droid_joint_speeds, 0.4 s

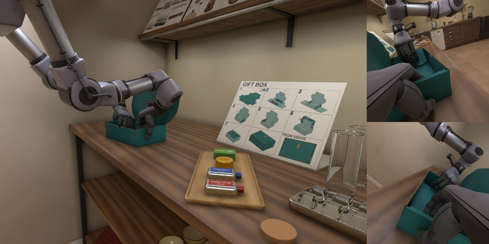R joints 18 -8 84 37 -101 -75, 467 -78 43, -11 12 -99, 5 99 12, 34, tips 15 19 124, 22 67 124, 5 71 125, -13 69 121, -32 67 109. L joints 32 0 56 46 -106 -79, 469 137 20, -37 -12 -92, 2 99 -14, 7, tips 17 -37 122, 21 -59 125, 5 -59 124, -12 -57 120, -31 -61 109. Torso joints 658. Base. Camera -101 -837 266, 72 67 -18, 69 -73 1

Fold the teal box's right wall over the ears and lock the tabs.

[0.01, -0.02, -0.06, -0.11, 0.02, -0.04, 0.78, 0.001, 0.013, 0.000, -0.002, -0.014, 0.000, 0.000, -0.009, 0.001, 0.000, 0.000, 0.000, 0.003, -0.009, 0.000, 0.00, 0.00, 0.00, 0.00, 0.00, 0.00, 1.00, 0.000, 0.000, 0.000, 0.000, 0.000, 0.000, 0.000, 0.000, 0.000, -0.002, -0.002, 0.000, 0.000, 0.000, 0.000, 0.000, 0.000, 0.000, 0.000]
